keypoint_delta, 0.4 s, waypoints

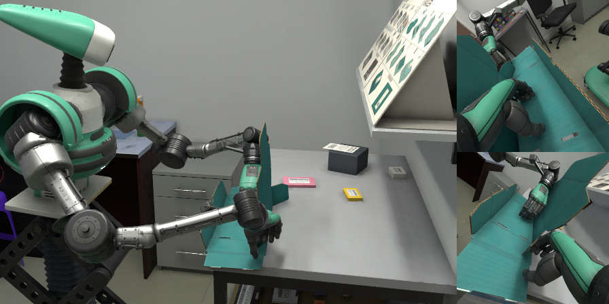R 70 607 1135, 8 97 22, 27 -24 93, 40, tips 15 19 125, 20 73 125, 4 75 125, -12 76 122, -28 77 109. L 49 619 1370, -2 100 0, 12 0 99, 63, tips 14 -6 124, 21 -86 125, 5 -82 125, -12 -86 121, -28 -88 109. Base. Camera 636, 0 30 95, 100 1 0

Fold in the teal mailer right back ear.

R481506567490497456480515471t500500500i503503501m500500500r500499500l500500500 L502509499498499502501502510t500497500i500500500m499496502r500500500l500500500 B500500500
